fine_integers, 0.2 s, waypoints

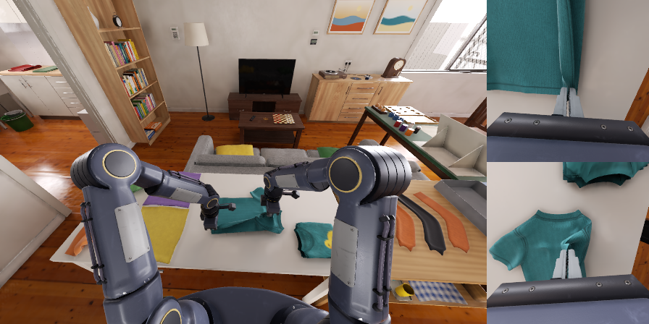R 454 -90 947, 0 0 -100, -100 -6 0, 2. L 408 154 890, 0 0 -100, -100 -6 0, 3. Base. Camera 57 5 1596, 75 4 -66, 5 -100 0
45364,-8970,94712,22807,-21577,60,226,40783,15404,88991,22831,-21578,-12,346,0,0,0

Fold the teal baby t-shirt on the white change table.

47361,-8838,93294,22714,-21670,23,0,41368,15408,88600,22831,-21595,6,625,69,58,-1
